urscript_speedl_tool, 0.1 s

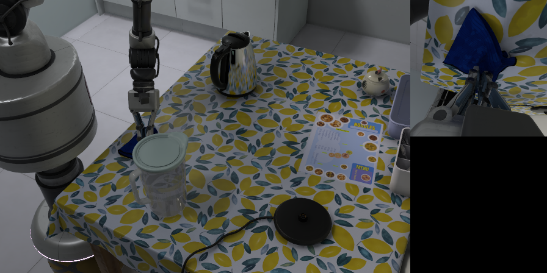R -232 906 973, -4 86 -52, 100 0 -7, 5. Camera 949, -4 68 74, 100 6 0

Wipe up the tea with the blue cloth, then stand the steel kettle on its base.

speedl(in_tool([0.004, -0.007, 0.012, 0.00, 0.00, 0.00]), a=5)
rq_move(255)
